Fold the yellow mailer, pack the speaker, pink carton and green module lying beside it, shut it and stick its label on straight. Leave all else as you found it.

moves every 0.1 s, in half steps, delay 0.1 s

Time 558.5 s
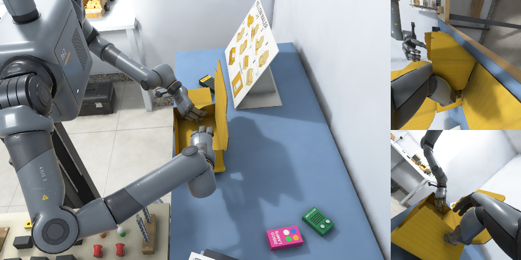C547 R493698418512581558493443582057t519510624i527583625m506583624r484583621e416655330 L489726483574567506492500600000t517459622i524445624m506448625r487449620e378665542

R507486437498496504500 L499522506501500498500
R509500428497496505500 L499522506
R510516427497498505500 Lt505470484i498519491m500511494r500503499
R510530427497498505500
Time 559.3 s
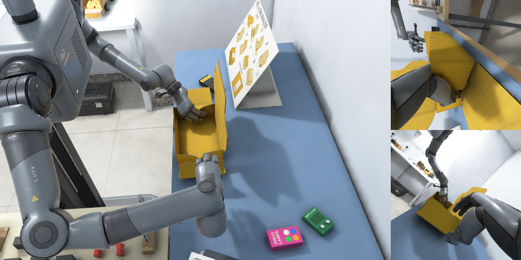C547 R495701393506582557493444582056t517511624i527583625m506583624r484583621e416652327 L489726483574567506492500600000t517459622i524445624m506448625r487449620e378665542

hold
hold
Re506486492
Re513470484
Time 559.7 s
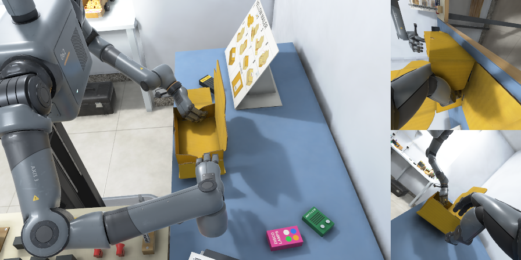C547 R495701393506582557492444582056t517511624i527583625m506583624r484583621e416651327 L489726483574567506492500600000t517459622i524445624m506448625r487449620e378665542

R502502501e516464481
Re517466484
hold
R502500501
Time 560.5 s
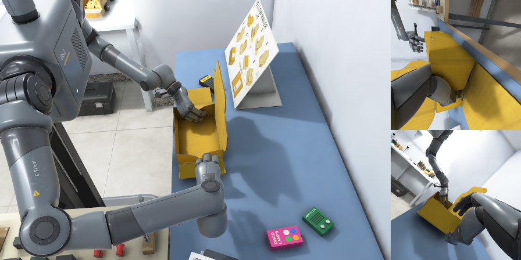C547 R495701394503582558492443582057t517510624i527584625m506584624r484584621e421645325 L489726483574567506492500600000t517459622i524445624m506448625r487449620e378665541

R504512529509486509500t500486500i501513500m500513500r499513500 L499522497
R502516528509486509500t500484499i501513500m500515500r499515500
R501520530510488507500m500511500r499511500
R502522532508490506500i501506500
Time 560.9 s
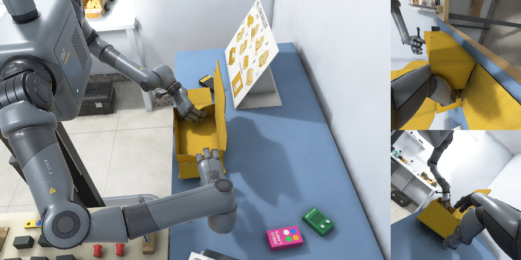C547 R494704399493578562487437577088t517494624i528598625m506599625r483599621e426649329 L489726483574567506491500600000t517460622i524446624m506448625r487449620e378666541

R502526532507494504500
R501530534507496504500i500501500
R500532536507498504500e518518527
R500532536505498503500
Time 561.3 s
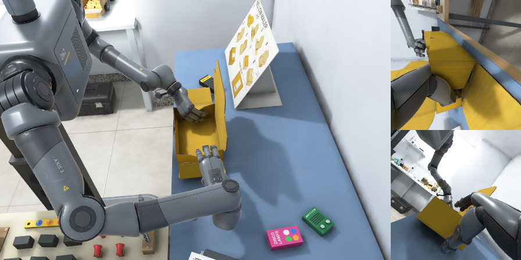C547 R494710408487573567486431571093t517491623i528600625m506602625r482602621e431656338 L489726483574567506492500600000t517460622i524446624m506448625r487449620e378666541

R501532534504500500500
R501530534504500500500
R498522535
R499508538
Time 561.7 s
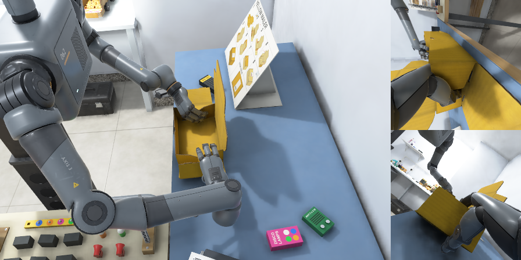C547 R493716416486571569486429569093t517491623i528600626m506602625r482602621e433660344 L489726483574567506492500600000t517460622i524446624m506448625r487450620e378666541

R499492533501504498500
R500480527502508496500
R499474520502510496500
R499470520504510496500
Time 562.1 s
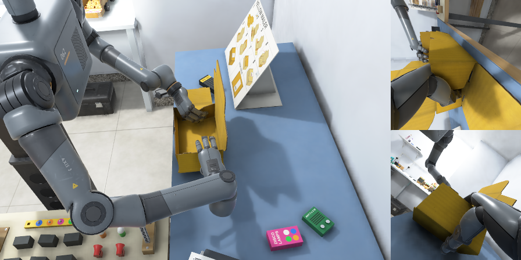C547 R493713422491570571488429569093t517491623i528600626m506602625r482602621e430661342 L489726483574567506492500600000t517460622i524446624m506448625r487450620e378666541

R498472521505512494500
R499476524505512494500t500502501i500501499m500499500r500499500e479498485
R500482527504512493500
R499488529504512493500t500504501i500501499m500497500r500497500
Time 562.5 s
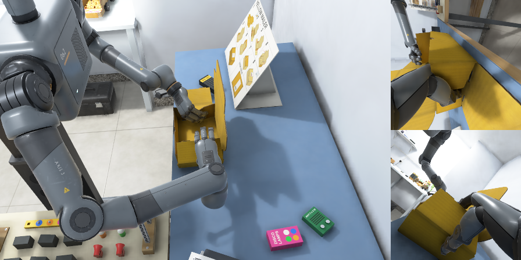C547 R492707427501568573490427568093t517490623i528597626m506601624r483601621e425661339 L489726483574567506492500600000t517460622i524446624m506448625r487450620e378666541

R499496529503510495500t500507502m500499500r500495500
R499502524501510494500t500511502i500502499m500498500
R501506516501510494500t500510502r500497500
R501508507502508496500
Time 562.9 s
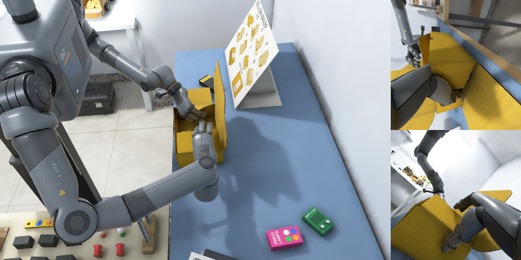C547 R492707431510568573492427568088t517493623i528595627m506599624r483597621e422662339 L489726483574567506492500600000t517460622i524446624m506448625r487450620e378666541

R501508507501504498500
R501510507501504498500
R502512505499504497500
R502512505495504497500
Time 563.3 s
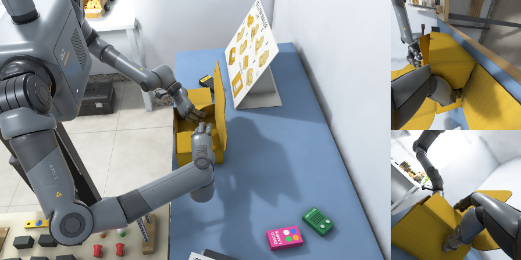C547 R492708431515568572494428569086t516495624i528595627m506599624r483596621e420662338 L489726483574567506492500600000t517460622i524446624m506448625r487450620e378666541

R501514507488502496500
R500514509486502497500
R500514509480500499500
R500514509476500499500e528468480
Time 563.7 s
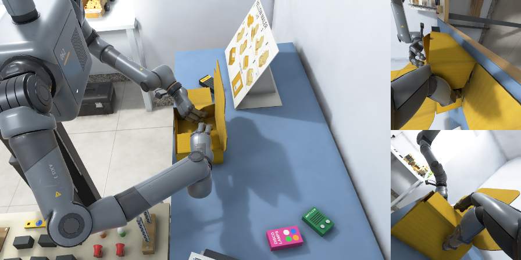C547 R492710432517576563493437578084t516497624i528595627m506599624r483596621e421659336 L489726483574567506492500600000t517460622i524446624m506448625r487450620e378666541

R502514510472500497500 L499522502
R503514508469502495500t501505501i500503499m500499500r500499500
R502510505472504493500
R501508503478504491500
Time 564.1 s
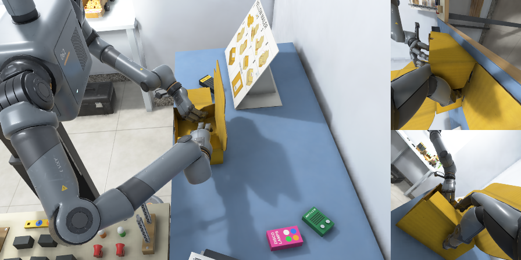C547 R492713433522587545492456589081t516499625i528594627m506598624r483595621e429650331 L489726483574567506492500600000t517460622i524446624m506448625r487450620e378666541

R501506503480504490500i500503499
R503504504483502489500i500502499
R500504504483502489500t500503500m500499500
R500506504483502489500t499505500i501502499
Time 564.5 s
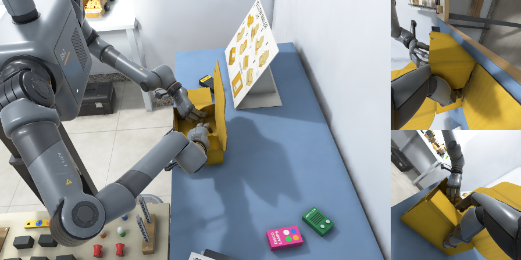C547 R493714433528590533491468594079t517500625i528593627m506598624r483595621e432646330 L489726483574567506492500600000t517460622i524446624m506448625r487450620e378666541

R501506503483502489500t499506500i501502499m500498500
R501506503481502488500t500507500i501501499m500498500r500499500
R501508503476502486500t500507500i501500499m500497500r500498500
R501510503473502482500t500508500i500499499m500497500r500498500
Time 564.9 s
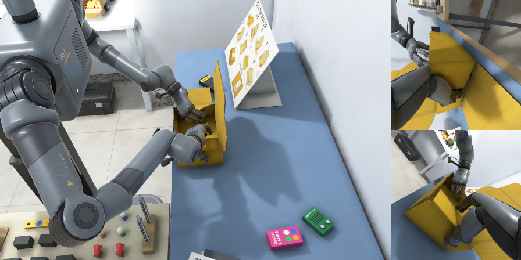C547 R492715433538591517491485598072t516504625i527590628m506596624r483594621e429651332 L489726483574567506492500600000t517460622i524446624m506448625r487450620e378666541

R504512502479504478500t500509500i500498498m500497500r500498500
R504514497486502479500t500510500i500498498m500497500r500498500
R504516496492500480500t499510500i500496498m500496500r500497500
R504518496498500481500t500511499i500494499m500495500r500495500
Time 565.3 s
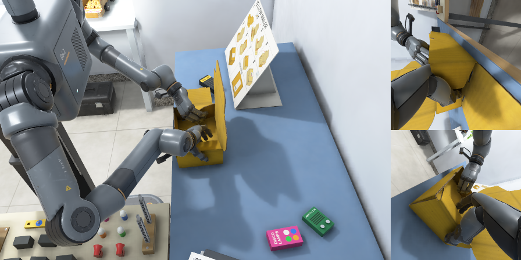C547 R493718432552585506491498600063t516510625i527588626m506592624r483592621e423658335 L489726483574567506492500600000t517460622i524446624m506448625r487450620e378666541

R503518495501500480500t500512499i500492500m500494500r500495500
R502518496503500481500t501514498i500490499m500492499r501494500
R504520497502500483500t502516497i500488498m500491499r501494500
R504520497502500483500t503518497i500488498m500491499r501493500
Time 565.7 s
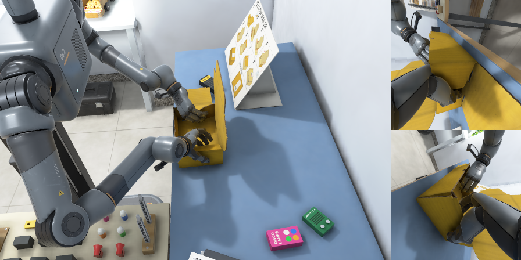C547 R493721431563577507491498600050t514516623i527581625m506583624r484584621e415662336 L489726483574567506492500600000t517460622i524446624m506448625r487450620e378666541

R504520497503500481500t504521496i499487498m500492499r501492500
R504526496503500481500t504521496m500491499
R505524498503502486500i499486499m500491499
R506514501503502490500t505521496i499485498m500491499r500498500
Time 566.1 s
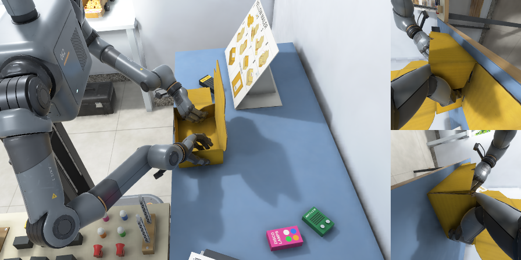C547 R494724429571570507491499600037t514522622i526574624m506577623r485577621e407666338 L489726483574567506492500600000t517460622i524446624m506448625r487450620e378666541

R506510501501500494500t505523495i499487498m500491499r501494500
R507510499500500496500t506524494i499487497m500492499
R507504499t506525494i499486497
R507496499504500500500t506525493
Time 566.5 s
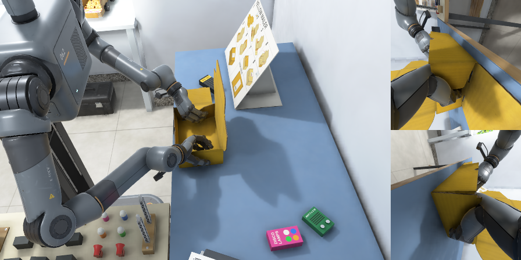C547 R494724429573568506491500600033t514524622i526573624m506574624r485571621e406666339 L489726483574567506492500600000t517460622i524446624m506448625r487450620e378666541

R506488501504500502500t506526492i499485496m500493498
R506484501
R504486502504498500500t507526492i499483496m500491498
Rt508527491i499482495
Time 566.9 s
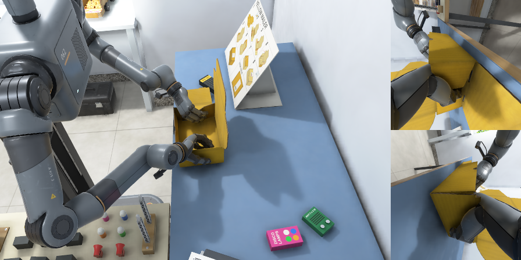C547 R494722429571570505492501600032t513525622i526574625m506574624r485571621e408666338 L489726483574566506492501600000t517460622i524445624m506448625r487450620e378666541

hold
Rt509529490i499481495m500491497
hold
hold
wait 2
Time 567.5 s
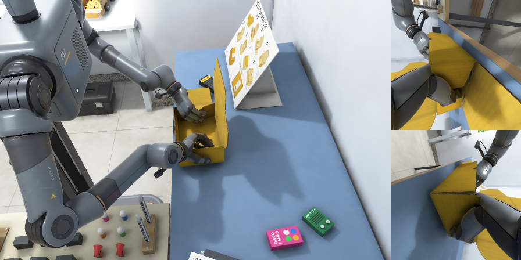C547 R494722429571570505492501600031t513526622i526574625m506573624r485571621e408666338 L489726483575566506492501600000t517460622i524445624m506448625r487450620e378666541

R502494501
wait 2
R500496500
R500496500507498499500t510529490m499490497
hold
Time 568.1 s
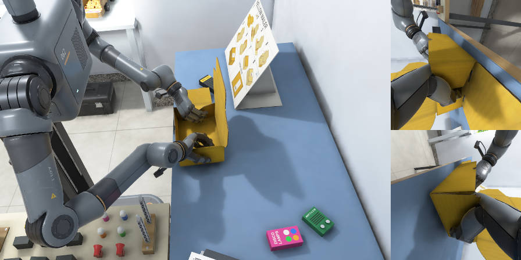C547 R494721429572570505492501600032t513526622i526574625m506573624r485571621e408665338 L489726483575566506492501600000t517460622i524445624m506449625r487451620e378666541

R502500501t510524493i499486497m499492497
R504506500506496496500t510519496i500489498m499493498
R508510502507494495500t509514497i500491498m499495498
R508514502506494496500t507512497i500492498m499497499
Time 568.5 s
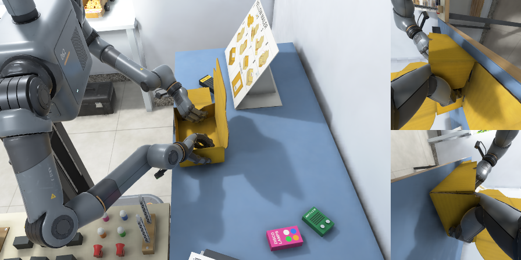C547 R495722429573568507491500600030t518525623i526574625m506569623r485571621e408666338 L489726482574567506492500600000t517460622i524446624m506448625r487450620e378666541

R507514504504496497500t501510498m500501501
Rt498509498i500496499m500503501
Rt498508498m500502501
Ri500497500
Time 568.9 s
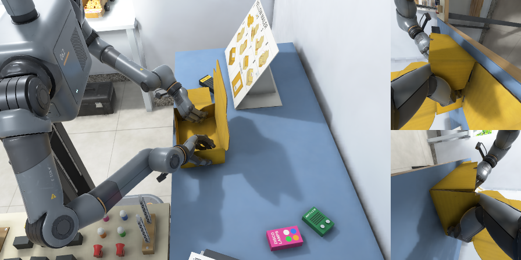C547 R496723429574566509489499599030t519525623i526572624m506571623r485571621e408665338 L489726482574567506491500600000t517460622i524445624m506448625r487450620e378666541

Rt498508499i501497500
R503506504t499514497i500494499m500499500
R504500502500498504500t501525492i500487497m500495499
R504494502t501530489i499485496m500494498
R503490504500500504500t501532488i499482495m500492498r500499500
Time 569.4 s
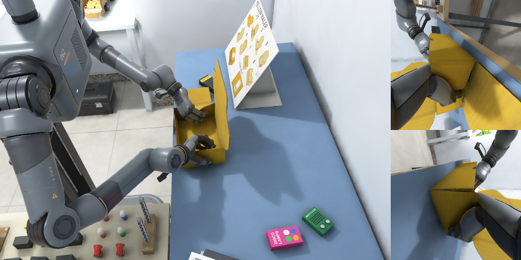C547 R496722429573568510489498599025t518528622i526571624m506567623r485571621e410664337 L489726483574567507491500600000t517460622i524446624m506449625r487450620e378666541

R499488506500500504500i499481495m500494499r500495500
Rt503530488i499482495m500494498 L497522501
hold
Rt503530488i499485496m500495498
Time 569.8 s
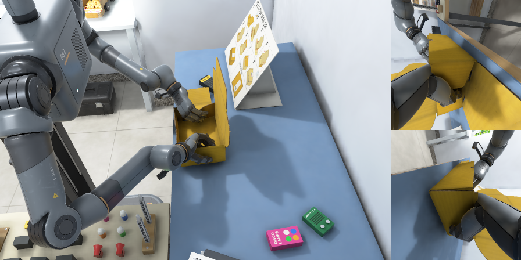C547 R496721429572569509490499599020t516529622i525567624m506564622r486566621e411663336 L489726483575566506491500600000t517460622i524446624m506449624r487451620e378666541

Ri499486496
hold
hold
R499508506501498498500t502527490i500488497m500497499
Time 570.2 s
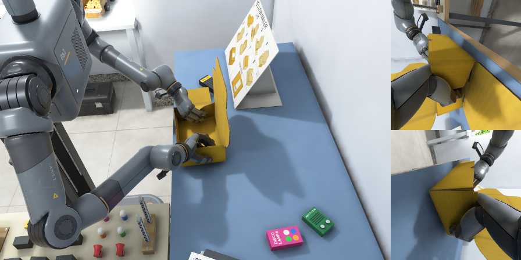C547 R496721428571569509490499599020t516529622i525567624m506563622r486566621e411663336 L489726483575566506491500600000t517460622i524446624m506449624r487451620e378666541

R499516506500498496500t501521493i500491497m500498499
R499520506t501517495i501494499m500499500
R498520508502498496500t501514496i501495499m499500500
R498514508t500512497i501496499m500501500
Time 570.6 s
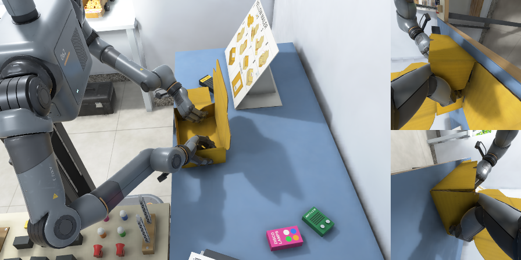C547 R496723429573567509489498599021t516528623i525567624m506563622r486566621e409665338 L489726483574567507491500600000t517460622i524445624m506449624r487451620e378666540

R497514505499498497500t500512497i501497499
Rt499511497i501498499m500503501
hold
Rt500514497i501497500m500501501
